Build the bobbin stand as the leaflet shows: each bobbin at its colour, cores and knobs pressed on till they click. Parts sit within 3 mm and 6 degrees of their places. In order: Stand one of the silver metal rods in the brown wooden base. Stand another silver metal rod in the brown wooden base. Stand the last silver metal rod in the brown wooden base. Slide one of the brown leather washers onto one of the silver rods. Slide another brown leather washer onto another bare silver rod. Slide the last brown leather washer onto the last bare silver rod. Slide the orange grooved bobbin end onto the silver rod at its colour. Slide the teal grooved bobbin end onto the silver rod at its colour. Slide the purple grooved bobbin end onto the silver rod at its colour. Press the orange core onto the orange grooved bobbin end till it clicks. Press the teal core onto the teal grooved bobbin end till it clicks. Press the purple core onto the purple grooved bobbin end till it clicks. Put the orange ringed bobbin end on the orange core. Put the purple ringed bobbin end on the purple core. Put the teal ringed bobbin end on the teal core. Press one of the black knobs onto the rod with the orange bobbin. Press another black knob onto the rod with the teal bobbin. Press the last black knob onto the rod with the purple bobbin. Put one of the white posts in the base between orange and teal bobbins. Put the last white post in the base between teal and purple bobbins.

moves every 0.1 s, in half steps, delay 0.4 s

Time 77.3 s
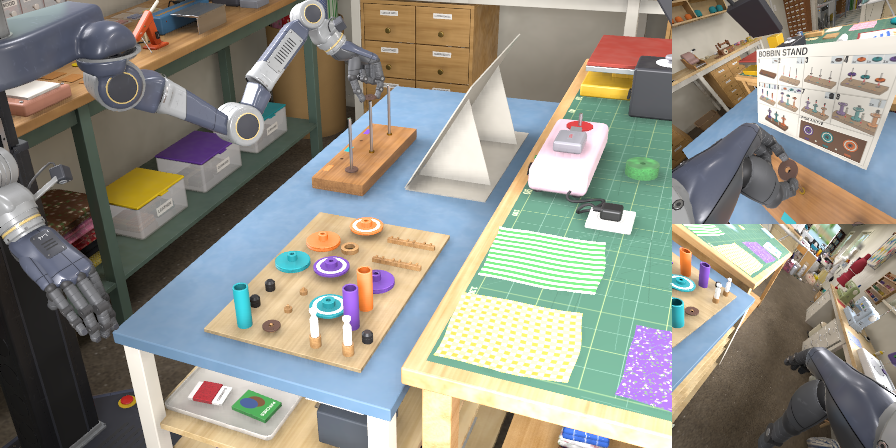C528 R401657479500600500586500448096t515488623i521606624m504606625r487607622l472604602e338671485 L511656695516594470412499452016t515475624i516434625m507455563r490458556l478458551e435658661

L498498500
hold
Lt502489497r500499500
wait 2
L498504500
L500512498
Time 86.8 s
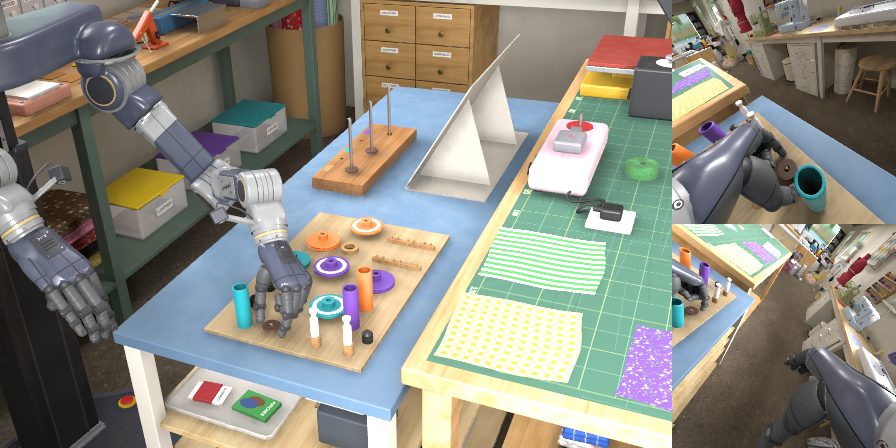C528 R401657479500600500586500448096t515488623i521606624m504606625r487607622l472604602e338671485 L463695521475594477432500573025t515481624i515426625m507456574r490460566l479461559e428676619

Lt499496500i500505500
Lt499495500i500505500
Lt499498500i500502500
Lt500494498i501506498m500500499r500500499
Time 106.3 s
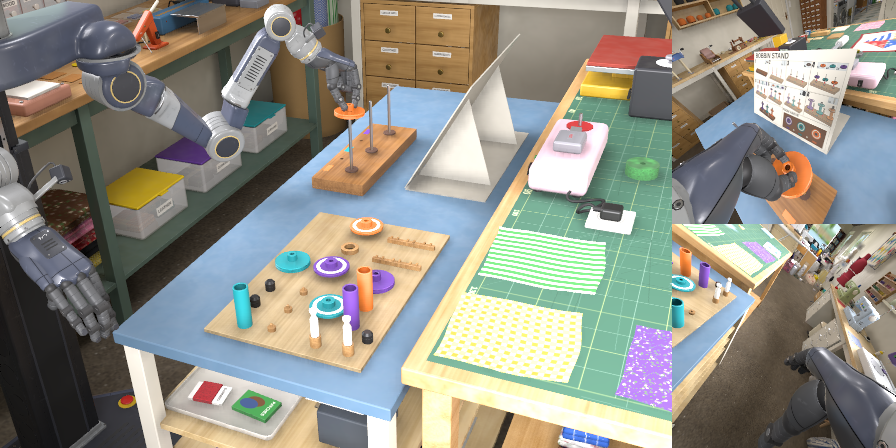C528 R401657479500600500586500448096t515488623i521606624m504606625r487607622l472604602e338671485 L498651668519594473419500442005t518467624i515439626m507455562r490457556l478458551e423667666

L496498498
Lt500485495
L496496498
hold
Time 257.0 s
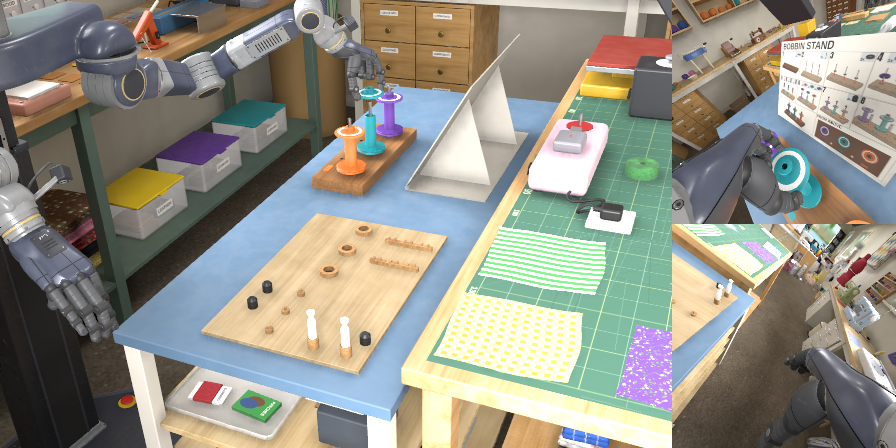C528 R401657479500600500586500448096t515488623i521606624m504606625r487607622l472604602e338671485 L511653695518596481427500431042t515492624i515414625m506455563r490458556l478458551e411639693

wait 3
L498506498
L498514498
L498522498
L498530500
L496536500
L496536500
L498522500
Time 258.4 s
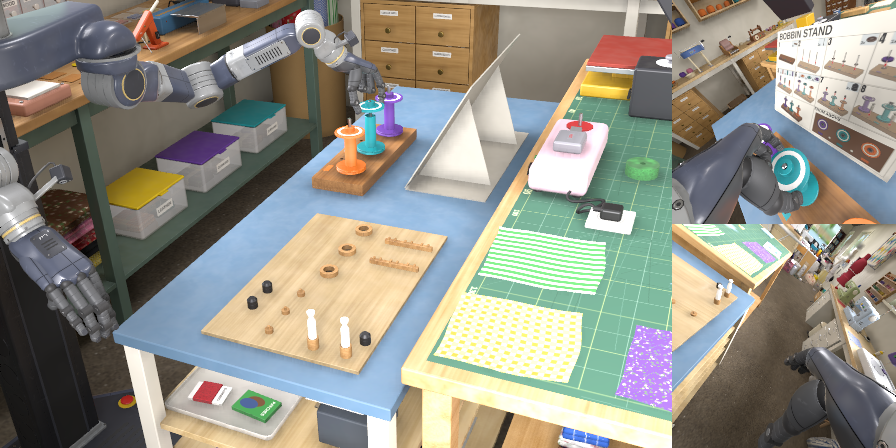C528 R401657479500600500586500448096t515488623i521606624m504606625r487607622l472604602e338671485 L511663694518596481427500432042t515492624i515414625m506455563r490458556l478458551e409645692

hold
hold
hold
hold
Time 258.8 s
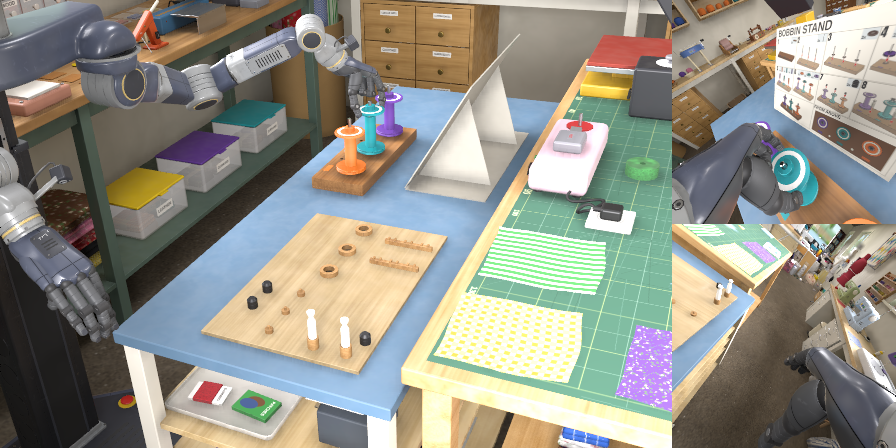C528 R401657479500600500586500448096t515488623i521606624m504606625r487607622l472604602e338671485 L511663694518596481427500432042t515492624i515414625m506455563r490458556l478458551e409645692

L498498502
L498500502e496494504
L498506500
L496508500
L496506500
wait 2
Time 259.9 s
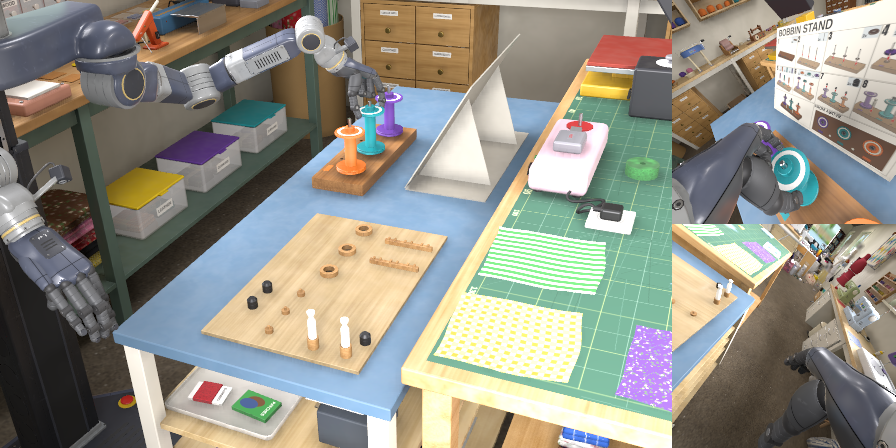C528 R401657479500600500586500448096t515488623i521606624m504606625r487607622l472604602e338671485 L511664695519596481427500432042t515491624i515414625m506455563r490458556l478458551e409645692

L496496500
hold
hold
hold
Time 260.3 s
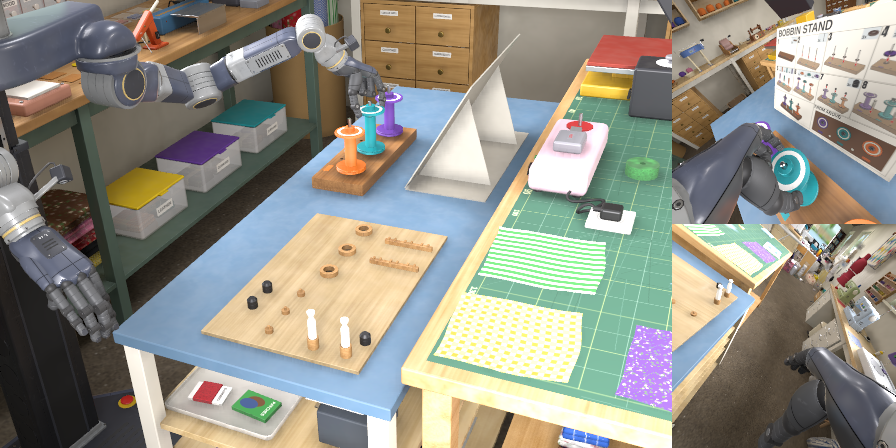C528 R401657479500600500586500448096t515488623i521606624m504606625r487607622l472604602e338671485 L511664694518596481427500432042t515492624i515414625m506455563r490458556l478458551e409645692

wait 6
L496498498
L496504498
L496510500
hold
hold
hold
L498502498502500500500
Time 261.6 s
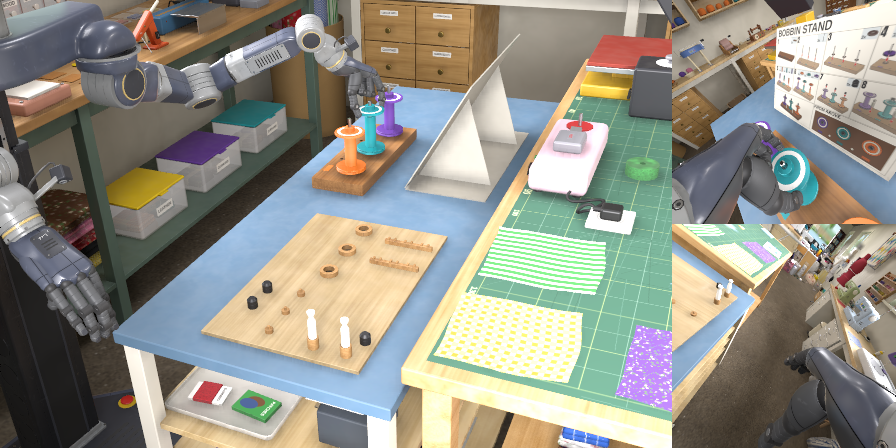C528 R401657479500600500586500448096t515488623i521606624m504606625r487607622l472604602e338671485 L511665694518596481427500431042t515492624i515414625m506455563r490458556l478458551e409645692

L498506498t501486499i501514499r500499500
Lt500495500i500505500r500499500
Lt500501500i500499500r500501500
Lt500502500i500498500r500501500
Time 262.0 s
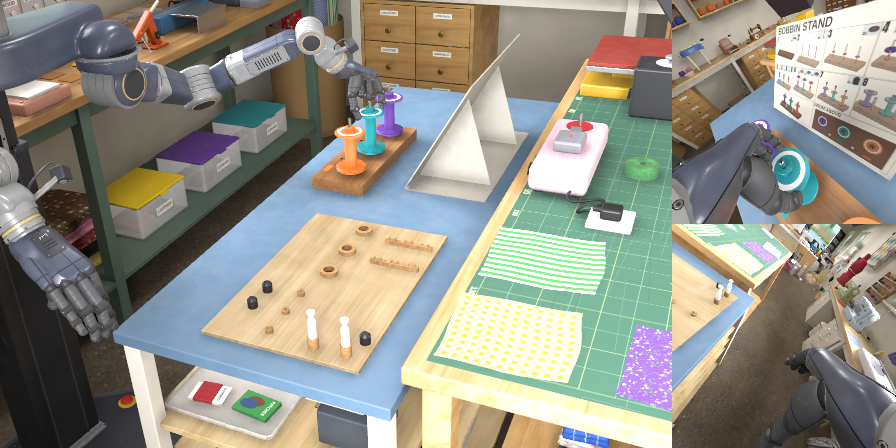C528 R401657479500600500586500448096t515488623i521606624m504606625r487607622l472604602e338671485 L511665694518597481427500431042t515492624i515414625m506455563r490458556l478458551e408646692

Lt500503500i500497500
Lt500504500i500496500
Lt500507500i500493500m500501505r500500503l500502504
Lm500500506r500501503l500501503
Li500497500m500500506r500501507l501502505
Lm500500506l500501502
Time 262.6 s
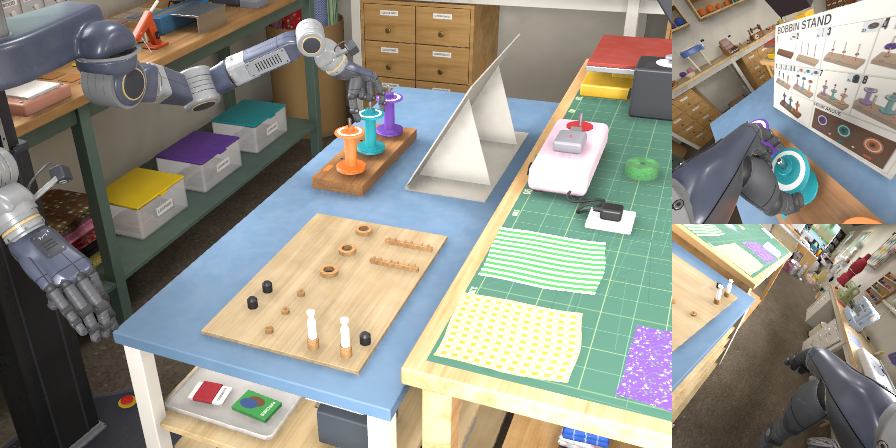C528 R401657479500600500586500448096t515488623i521606624m504606625r487607622l472604602e338671485 L511666694518597481427500431048t515495624i515410625m506455563r490458556l478458551e408646692

Lm500501505l500500502
Lr500500502l500500502
L498494500r500500502
L496472498m500500501
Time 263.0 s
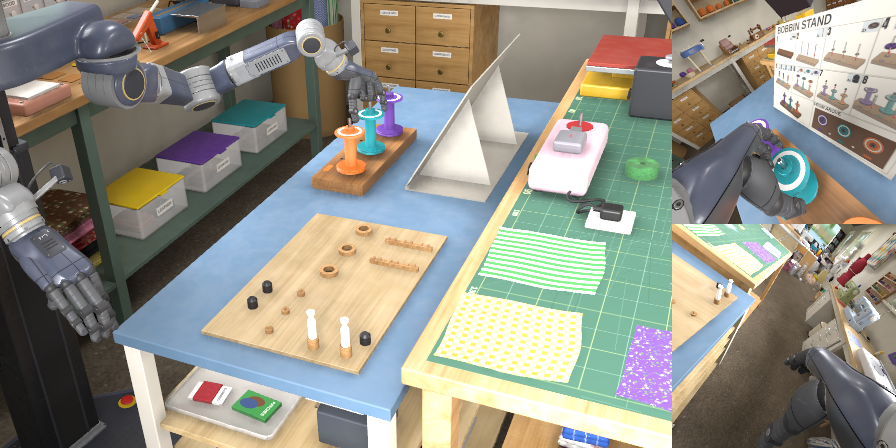C528 R401657479500600500586500448096t515488623i521606624m504606625r487607622l472604602e338671485 L511666694518597481427500431056t515501624i515405625m506455569r490459561l478460555e408646692

L494448494t500496500i500505500r500500502l501501502
L488432471500502500500t500488500i500513500
L477430445500506500500t500488500i500513500e510466509
L467452418502508502500t500489500i500513500l500500501e506480504
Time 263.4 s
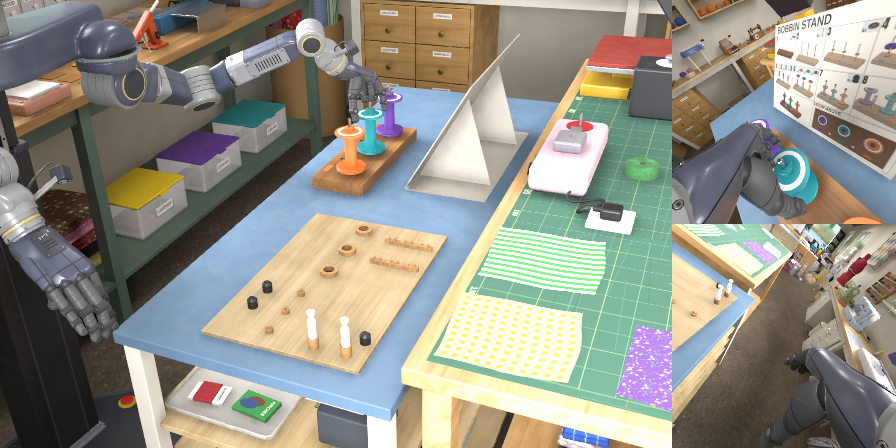C528 R401657479500600500586500448096t515488623i521606624m504606625r487607622l472604602e338671485 L511664694518597481427500431055t515501624i515405625m506456574r490459565l478460557e409645692

L462480404502508502500t500490500i500512500e504500498
L460496395500508502500t500490500i500511500e506508494
L458500393500508502500t500491500i500505500e510506493
L458498393500508502500t500501500i500501500e519504489
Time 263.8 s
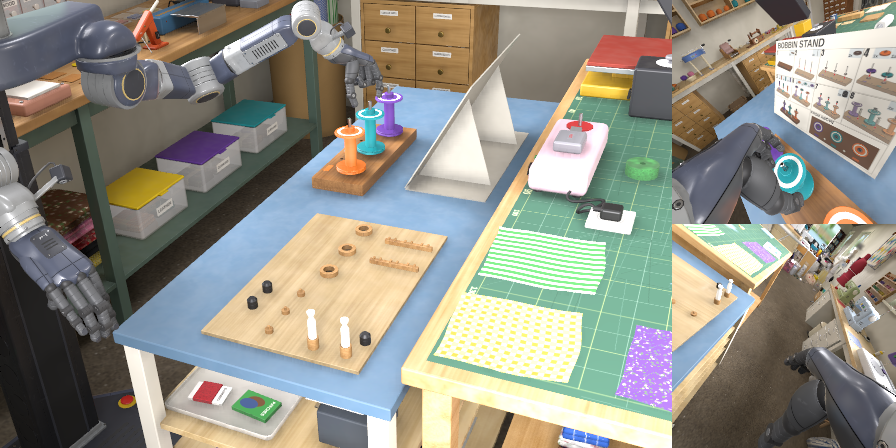C528 R401657479500600500586500448096t515488623i521606624m504606625r487607622l472604602e338671485 L507651683517597482425501434036t515489624i515419625m506456574r490459566l479461559e410640693

L460500393502508502500t501497499i501506499m500500499r500500499l500500499e527502486
L460504393502510502500t500498500i500502500m499500500l501500500e533502482
L460506393500510502500t500496500i500503500m499500500e537502478
L458510395500508502500t501490498i501508498m500500498r500500498l500499498e542502472
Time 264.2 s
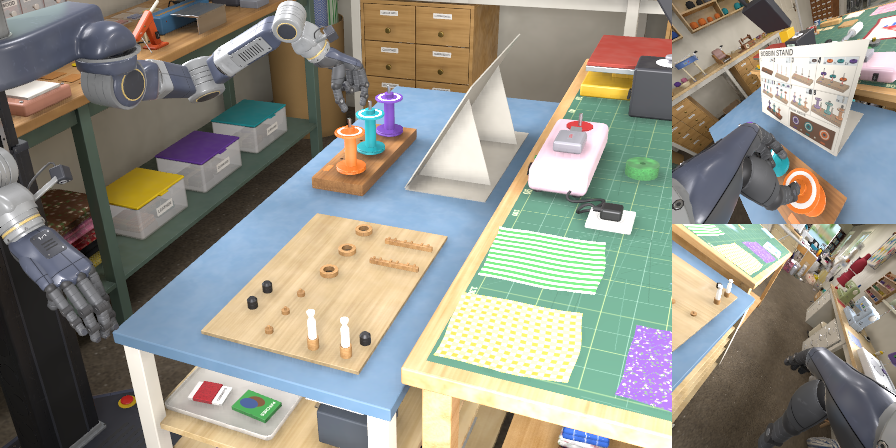C528 R401657479500600500586500448096t515488623i521606624m504606625r487607622l472604602e338671485 L499651663516597482422501438021t515479625i515429625m506456574r490459566l479461560e412641692

L460514397500508502500t500498500i500502500m501500500r500501500l500499500e546494469
L460518397500510502500t500494499i500506499m501500499r500500499l500500499e546470475
L460520397502510502500t499503501i499495501m500500502r500500501l500500501e549450477
L460524397502508500500e554444471
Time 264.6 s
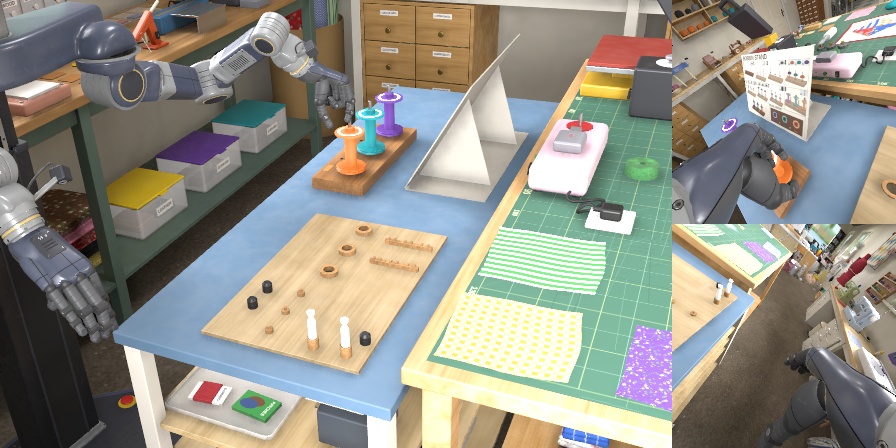C528 R401657479500600500586500448096t515488623i521606624m504606625r487607622l472604602e338671485 L491652640514597482418501443018t515477624i515432625m506457574r490459566l479461559e420641687

L460528399500508502500l500500501e556452459
L462532402500508502500e559456443
L462536402500508502500t500501500e560468429
L462538402500508500500e559468421
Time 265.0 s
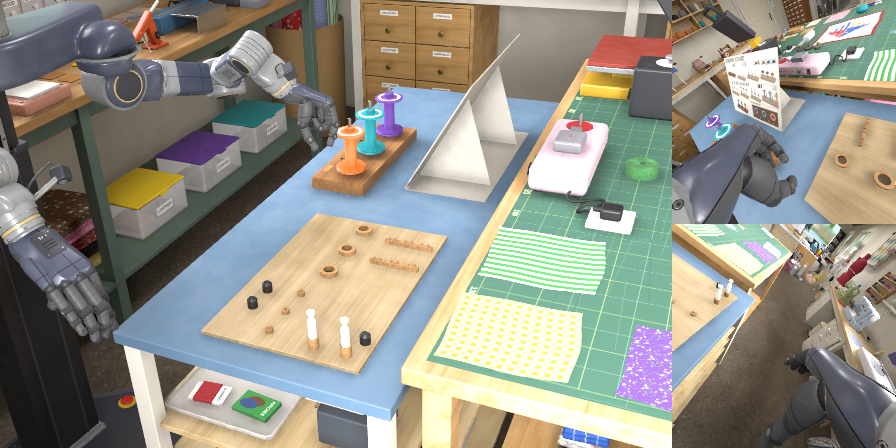C528 R401657479500600500586500448096t515488623i521606624m504606625r487607622l472604602e338671485 L482656618511598482414501448013t515473624i515434625m506457574r490460565l479461559e431633681

L464540404500508500500e553484415
L463542406502508502500e546510405
L463544406502508502500e538524400
L463546406500508500500e530524400
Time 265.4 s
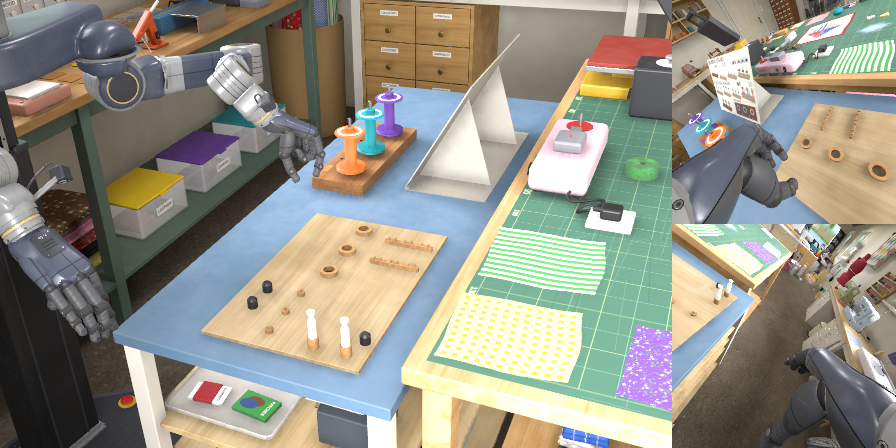C528 R401657479500600500586500448096t515488623i521606624m504606625r487607622l472604602e338671485 L474664596510598482412500453016t515475624i515431625m506457575r490460566l479461559e444624667

L463544408500508500500e520524397
L463542410500508500500e512524401
L465540416500506502500e504522406
L474534434500506502500
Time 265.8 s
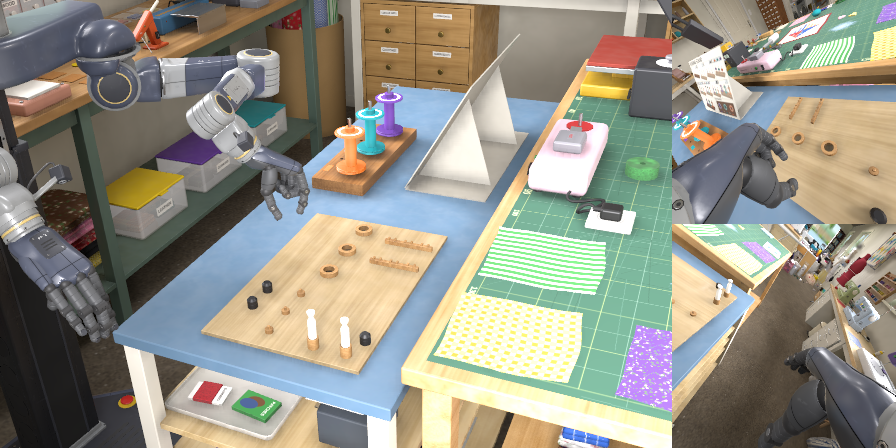C528 R401657479500600500586500448096t515488623i521606624m504606625r487607622l472604602e338671485 L467674575508598483409500459017t515475624i515431625m506457575r490460566l479461559e453628646

L482526457500504500500
L491516481
hold
hold
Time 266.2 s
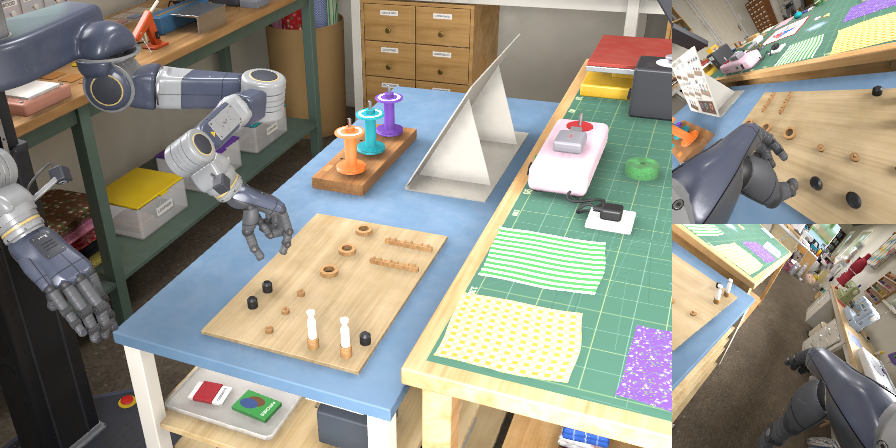C528 R401657479500600500586500448096t515488623i521606624m504606625r487607622l472604602e338671485 L459684554506598484407500464017t515475624i515431625m506457575r490460566l479461559e454632626

hold
hold
hold
hold
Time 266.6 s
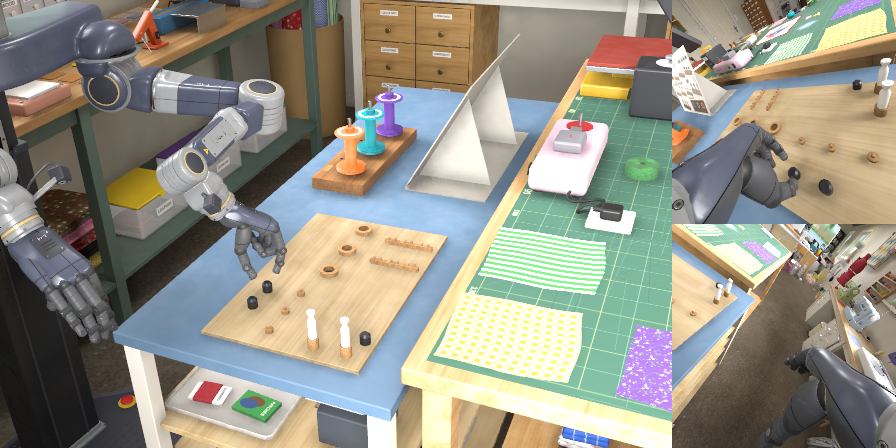C528 R401657479500600500586500448096t515488623i521606624m504606625r487607622l472604602e338671485 L458686551506598484407500464017t515475624i515431625m506457575r490460566l479461559e454634624

L500498504
hold
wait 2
L500518502
L500536502
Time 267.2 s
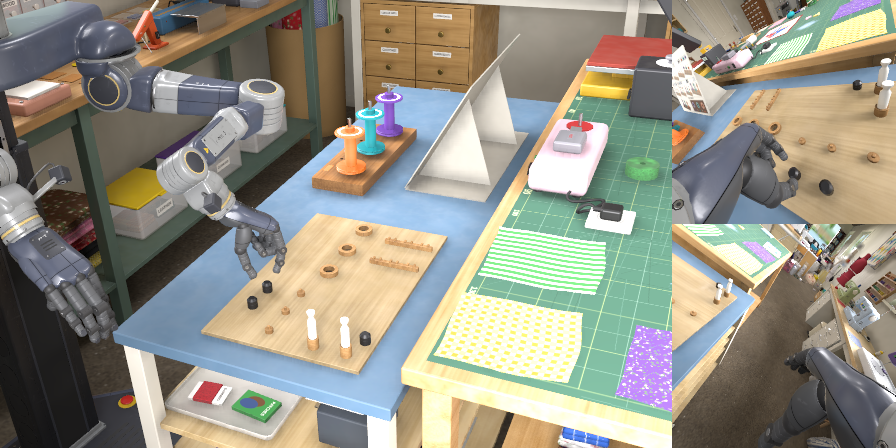C528 R401657479500600501586500448096t515488623i521606624m504606625r487607622l472604602e338671485 L458686552506598484407500465017t515475624i515431625m506457575r490460566l479461559e454634624

L498538502e496514498
L500528500
L498516500
L498506502
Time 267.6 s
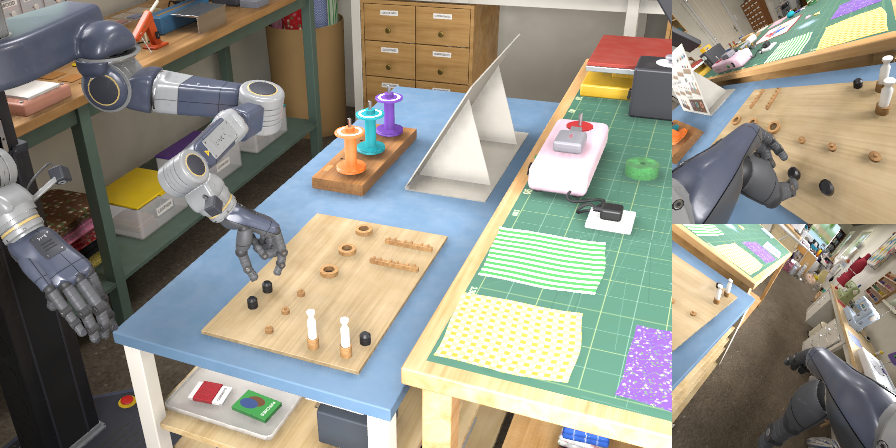C528 R401657479500600500586500448096t515488623i521606624m504606625r487607622l472604602e338671485 L458691552506598484407500465017t515475624i515431625m506457575r490460566l479461559e453636624

hold
Lt500496500i500503500
Lt500495500
Li500504500
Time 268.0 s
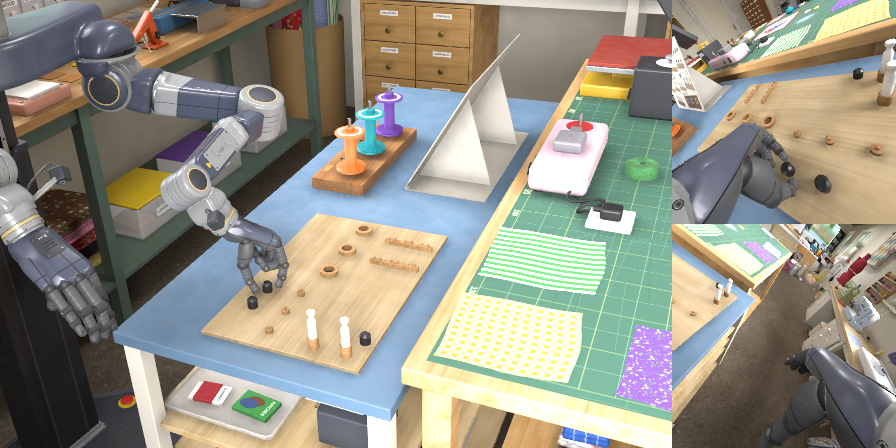C528 R401657479500600500586500448096t515488623i521606624m504606625r487607622l472604602e338671485 L458694551506598484407500464017t515475624i515431625m506457575r490460566l479461559e453637624

Lt500496500i500504500
Lt500497500i500504500
Lt500497500i500504500
Lt500496500i500504500
Lt500498499i500502499
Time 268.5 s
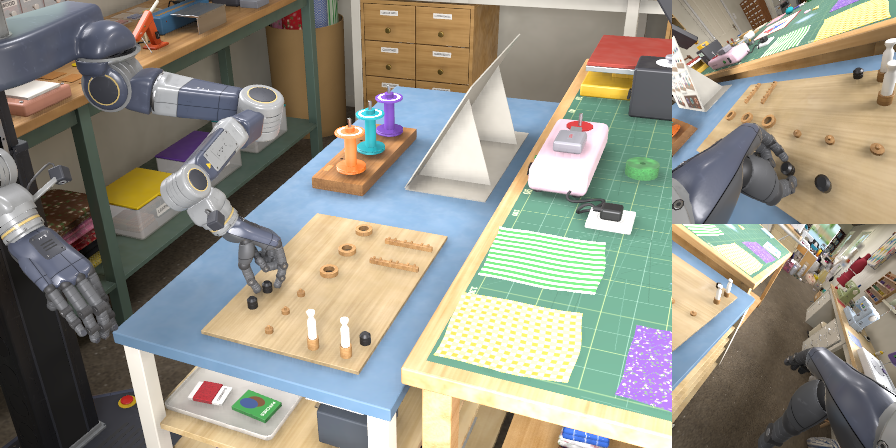C528 R401657479500600500586500448096t515488623i521606624m504606625r487607622l472604602e338671485 L458694551506598484407500464009t515470624i515435625m506457574r490460566l479461559e453637624

Lt501493498i501507498m500500498r500500499l500500499
Lt501488496i502512496m500500497r500500497l500500497
Lt501487496i502513496m500500497l501500497
Lt501486496m500500497r500500497
L498496502m500500497r500500497l501499498
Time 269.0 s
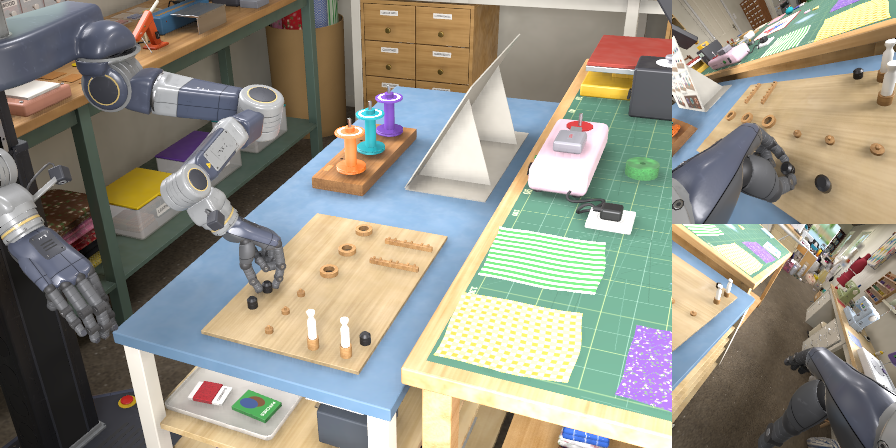C528 R401657479500600500586500448096t515488623i521606624m504606625r487607622l472604602e338671485 L458694551506598484407500464007t515469624i515438625m506457574r490460566l479461559e453637624

L498486502m500500497l500500498
L500476502t501487496m500500497r500500497l500500498
L500466502m500500497l500500498
L498460502m500500497r499499497l500499498
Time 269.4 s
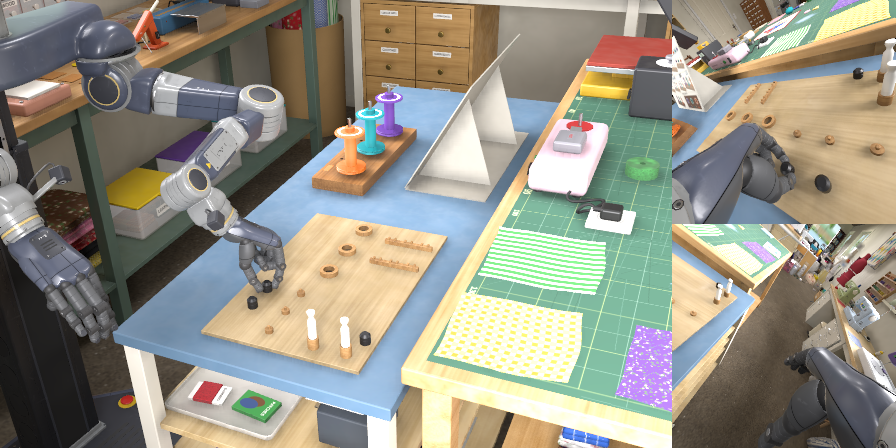C528 R401657479500600500586500448096t515488623i521606624m504606625r487607622l472604602e338671485 L458694551506598484407500464005t515467624i516439625m506456571r491460562l479461556e453637624

L498460502e504478496
L498466500m500500497l500499498e504480496
L500480500r500499498e502488498
L500494502
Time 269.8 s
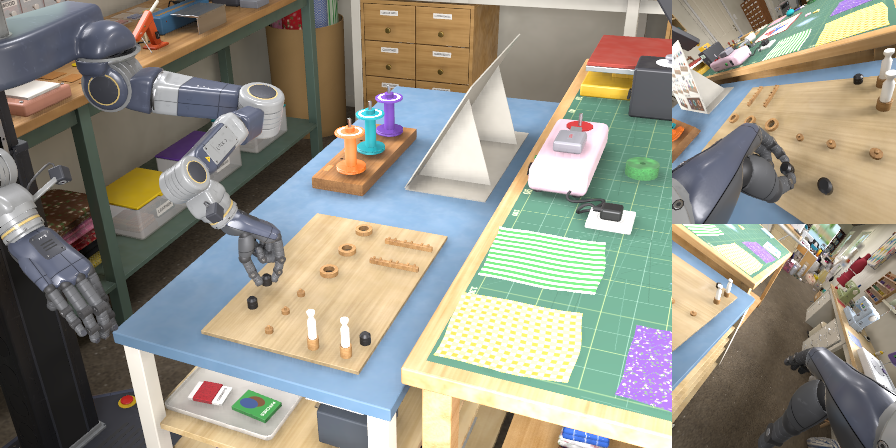C528 R401657479500600500586500448096t515488623i521606624m504606625r487607622l472604602e338671485 L458689552506598483407500464005t515467624i516439625m507456567r491460559l479460553e453635624

Lm500499499r500499499l500499499
L498500502
L500498504
L505490522
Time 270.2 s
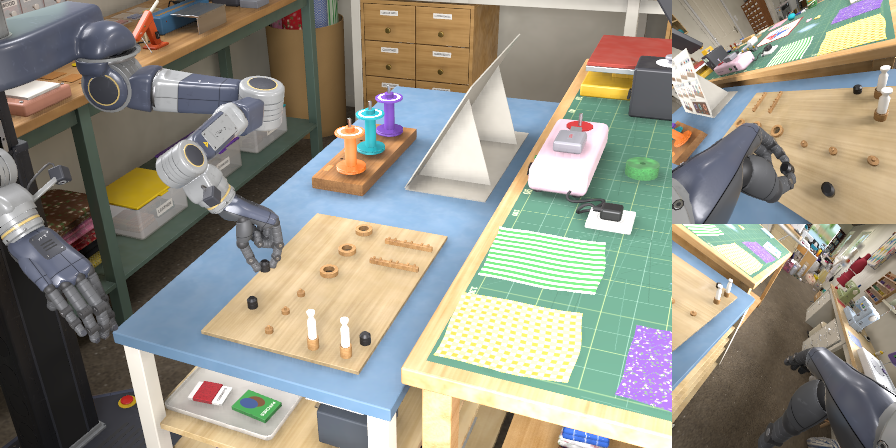C528 R401657479500600501586500448096t515488623i521606624m504606625r487607622l472604602e338671485 L458683551506598484406500465005t515467624i516439625m507456564r490459557l478459551e454632624

L513480545
L522474569e500486574
L529472588e494478598
L532470598e485478613
L534470602e473478617
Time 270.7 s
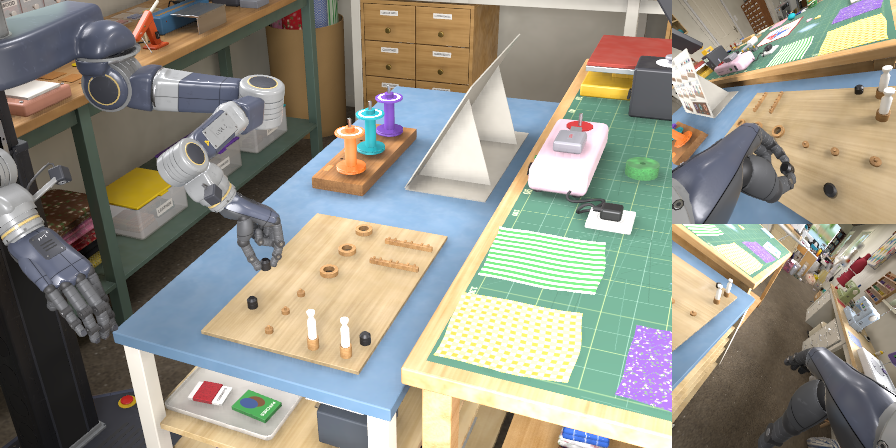C528 R401657479500600501586500448096t515488623i521606624m504606625r487607622l472604602e338671485 L460681556506598484407500464005t515467624i516439625m507455563r490458556l478458551e454631629

L534470602e461482614
L534468600e452480607
L532470600e442486603
L532470600e434486594
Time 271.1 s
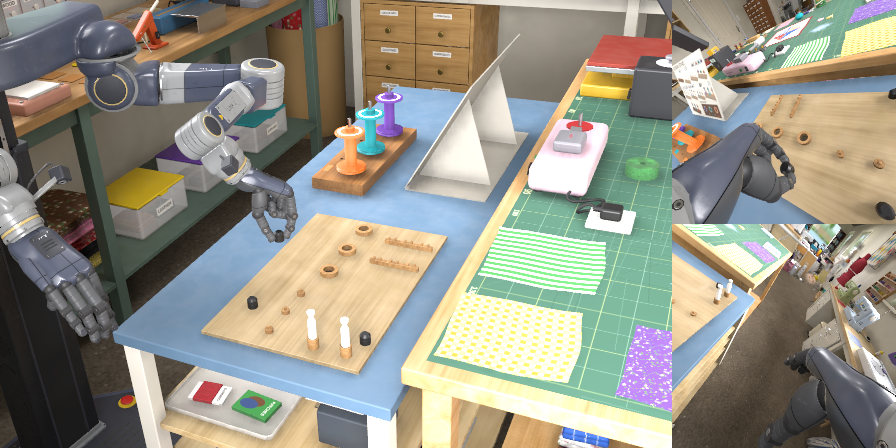C528 R401657479500600501586500448096t515488623i521606624m504606625r487607622l472604602e338671485 L466676574506598483406500465005t515467624i516439625m507455563r490458556l478458551e451627652

L532470600e427488590
L534470600e423490580
L534470600500500500500e424490564
L532470598e427494554
